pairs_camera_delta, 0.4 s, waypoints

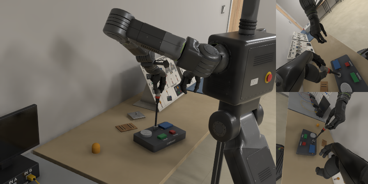R 271 -7 1686, -5 93 36, -96 6 -29, 40, tips 15 19 124, 24 74 125, 6 74 126, -10 40 66, -21 39 59. L 97 -6 1571, -5 93 35, -61 25 -75, 13, tips 16 -33 124, 23 -61 126, 6 -61 125, -10 -42 56, -22 -42 51. Base. Camera 799, 5 -93 -35

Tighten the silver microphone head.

R: position x=+0 y=+0 z=+0 rotation rx=-0.1 ry=+0.3 rz=+0.1 grip=+1 thumb thumb_x=+0 thumb_y=-1 thumb_z=+0 index index_x=+0 index_y=+0 index_z=+0 middle middle_x=+0 middle_y=+0 middle_z=+0 ring ring_x=+0 ring_y=+0 ring_z=-1 little little_x=+1 little_y=+0 little_z=-1 | L: position x=+1 y=+1 z=+0 rotation rx=-0.8 ry=+15.3 rz=+5.7 grip=-13 thumb thumb_x=+0 thumb_y=-20 thumb_z=-7 index index_x=-2 index_y=+12 index_z=-4 middle middle_x=+0 middle_y=+9 middle_z=-5 ring ring_x=+0 ring_y=+0 ring_z=+0 little little_x=+1 little_y=+1 little_z=+1 | base forward=+0 left=+0 turn_left=+0.0
